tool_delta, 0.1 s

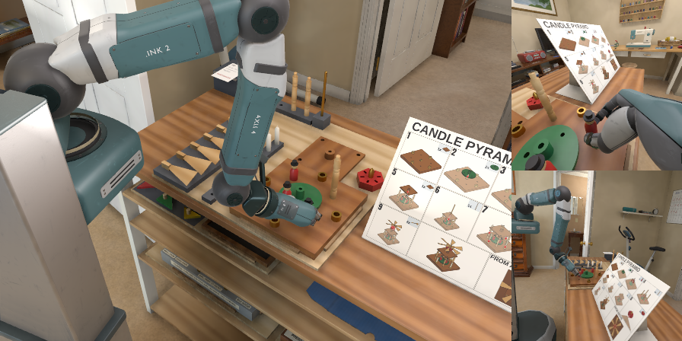R 113 773 793, 30 73 61, 86 7 -51, 8, tips 15 31 124, 16 63 125, 7 45 63. Base. Camera 843, 0 63 78, 100 1 0

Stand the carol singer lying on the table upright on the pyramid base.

R498500502500499502492t500508498i501491497m500500500 B500500500
